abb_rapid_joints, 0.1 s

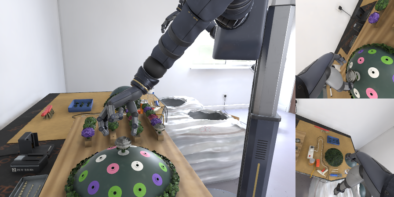R joints 69 77 -28 114 81 -98 30, 455 -393 604, 0 0 -100, 100 0 0, 96, tips 15 -12 123, 21 106 124, 4 106 125, -13 107 122, -28 104 102. L joints 32 96 -77 120 15 -55 81, 347 535 235, -13 34 -93, -93 -36 0, 67, tips 15 -6 124, 24 -88 125, 6 -88 125, -10 -40 61, -22 -40 56. Torso joints 837. Base. Camera 72 1004 471, 36 -90 -24, -93 -37 1
T_ROB_R: MoveAbsJ [68.7,76.7,-28.2,113.8,81.3,-98.3,29.8], vmax, fine, tool0;
T_ROB_R: g_MoveTo 96.0;
T_ROB_R: Set_thumb [14.9,-12.0,123.1];
T_ROB_R: Set_index [21.1,105.6,124.2];
T_ROB_R: Set_middle [3.9,106.3,125.3];
T_ROB_R: Set_ring [-12.5,106.7,121.6];
T_ROB_R: Set_little [-28.1,104.4,102.2];
T_ROB_L: MoveAbsJ [32.4,95.9,-77.3,120.3,15.1,-55.2,81.1], vmax, fine, tool0;
T_ROB_L: g_MoveTo 67.2;
T_ROB_L: Set_thumb [14.7,-5.6,124.3];
T_ROB_L: Set_index [23.5,-87.7,125.3];
T_ROB_L: Set_middle [6.4,-87.8,125.2];
T_ROB_L: Set_ring [-9.8,-40.3,61.3];
T_ROB_L: Set_little [-21.5,-39.7,55.6];
Set_torso [837.5];
Set_base [0.0,0.0,0.0];

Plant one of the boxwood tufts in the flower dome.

T_ROB_R: MoveAbsJ [68.7,76.6,-28.3,113.7,81.2,-98.3,29.7], vmax, fine, tool0;
T_ROB_L: MoveAbsJ [34.5,87.6,-73.6,118.6,17.8,-63.8,74.6], vmax, fine, tool0;
T_ROB_L: g_MoveTo 68.3;
T_ROB_L: Set_thumb [14.9,-5.5,124.2];
T_ROB_L: Set_index [23.5,-88.4,125.2];
T_ROB_L: Set_middle [6.4,-88.6,125.2];
T_ROB_L: Set_ring [-9.8,-40.3,63.2];
T_ROB_L: Set_little [-21.7,-39.9,58.0];
